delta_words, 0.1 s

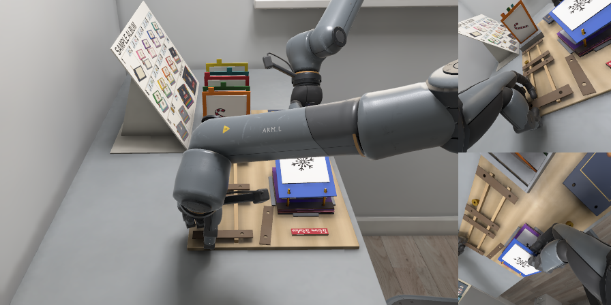R 148 492 825, -1 25 -97, 0 97 25, 0, tips 17 40 123, 24 56 124, 6 55 124, -14 43 56. L -47 565 624, 0 100 0, 20 0 -98, 8, tips 17 -28 109, 25 -62 109, 6 -44 75, -13 -41 66. Base. Camera 582, -1 53 85, 100 1 0

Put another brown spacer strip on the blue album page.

R right 0 tipaway 0 open 1t503515494i499490496m500493497r500500500 L down 1 close 1t500501499i500505500m500500500r500500500 B500500500
